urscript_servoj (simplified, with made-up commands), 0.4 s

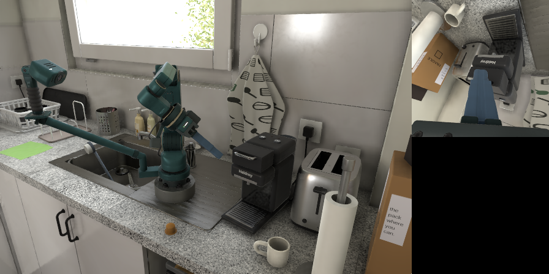R joints 11 2 93 47 90 -117, 234 97 253, 9 72 -68, -96 -13 -26, 0. Camera 908 -76 569, -91 19 -36, 21 98 0
servoj([0.1954, 0.0360, 1.6196, 0.8147, 1.5682, -2.0440])
rq_move(255)

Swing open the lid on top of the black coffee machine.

servoj([0.1662, 0.2505, 1.4316, 0.8956, 1.7034, -2.1801])
rq_move(254)
